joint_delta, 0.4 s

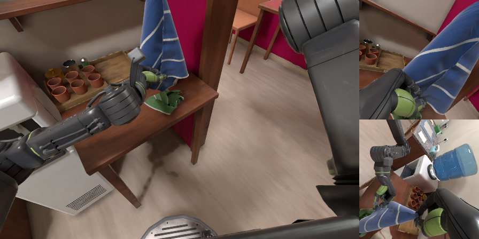R joints 107 9 -50 48 95 -101 -63, 556 -30 431, 36 1 -93, -25 96 -9, 0, tips 12 42 123, 17 52 125, 6 45 63, -10 43 56, -22 42 51. L joints 58 27 -65 120 7 -77 134, 533 -15 205, 49 -74 -45, -84 -55 -2, 0, tips 16 -39 124, 17 -53 125, 7 -45 63, -10 -43 56, -22 -42 51. Torso joints 373. Base. Head -8 52. Camera 98 -10 535, 61 -9 -79, -14 -99 0

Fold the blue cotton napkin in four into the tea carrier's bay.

R490555489588545550662500t504510497i501489495m500500500r499500500l500500500 L560537498486588539394500t501488496i501510496r500500500l501501501 B500500500 E500500
